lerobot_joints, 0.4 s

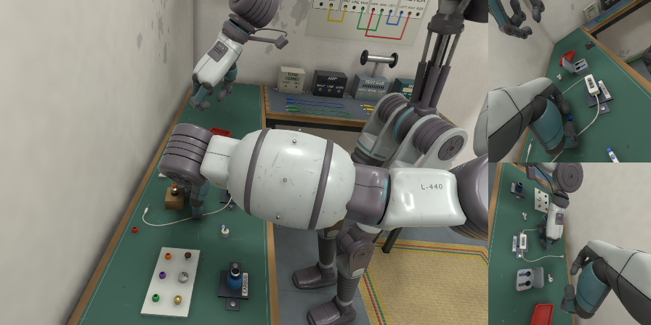R joints 101 31 -116 120 -132 71 -118, 550 -39 184, -1 -39 -92, 83 51 -23, 13, tips 24 35 133, 26 82 135, 8 55 93. L joints 40 34 -44 85 80 -71 -68, 609 133 0, 1 -3 -100, 4 100 -3, 11, tips 24 -36 134, 26 -80 135, 9 -54 93. Torso joints 562. Camera 668 675 489, -25 -80 -55, -97 24 9
{"right_j1.pos": 101.1, "right_j2.pos": 31.1, "right_j3.pos": -116.5, "right_j4.pos": 119.8, "right_j5.pos": -132.2, "right_j6.pos": 70.9, "right_j7.pos": -118.0, "right_grip.pos": 11, "right_thumb_x.pos": 24.4, "right_thumb_y.pos": 34.6, "right_thumb_z.pos": 133.1, "right_index_x.pos": 26.0, "right_index_y.pos": 82.1, "right_index_z.pos": 134.9, "right_middle_x.pos": 8.4, "right_middle_y.pos": 54.5, "right_middle_z.pos": 92.6, "left_j1.pos": 39.5, "left_j2.pos": 34.3, "left_j3.pos": -44.0, "left_j4.pos": 84.5, "left_j5.pos": 80.4, "left_j6.pos": -70.6, "left_j7.pos": -68.3, "left_grip.pos": 9, "left_thumb_x.pos": 24.1, "left_thumb_y.pos": -36.2, "left_thumb_z.pos": 133.6, "left_index_x.pos": 26.1, "left_index_y.pos": -79.8, "left_index_z.pos": 134.9, "left_middle_x.pos": 8.9, "left_middle_y.pos": -54.5, "left_middle_z.pos": 92.9, "t1.pos": 562.0}

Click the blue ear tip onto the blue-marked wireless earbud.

{"right_j1.pos": 101.1, "right_j2.pos": 31.1, "right_j3.pos": -116.5, "right_j4.pos": 119.8, "right_j5.pos": -132.2, "right_j6.pos": 70.9, "right_j7.pos": -118.0, "right_grip.pos": 11, "right_thumb_x.pos": 24.2, "right_thumb_y.pos": 34.7, "right_thumb_z.pos": 132.7, "right_index_x.pos": 26.2, "right_index_y.pos": 82.5, "right_index_z.pos": 135.2, "right_middle_x.pos": 8.4, "right_middle_y.pos": 54.4, "right_middle_z.pos": 92.1, "left_j1.pos": 39.4, "left_j2.pos": 34.3, "left_j3.pos": -44.1, "left_j4.pos": 84.5, "left_j5.pos": 80.2, "left_j6.pos": -70.4, "left_j7.pos": -68.2, "left_grip.pos": 6, "left_thumb_x.pos": 23.7, "left_thumb_y.pos": -39.5, "left_thumb_z.pos": 133.2, "left_index_x.pos": 26.1, "left_index_y.pos": -76.3, "left_index_z.pos": 134.8, "left_middle_x.pos": 8.9, "left_middle_y.pos": -54.5, "left_middle_z.pos": 92.8, "t1.pos": 561.9}
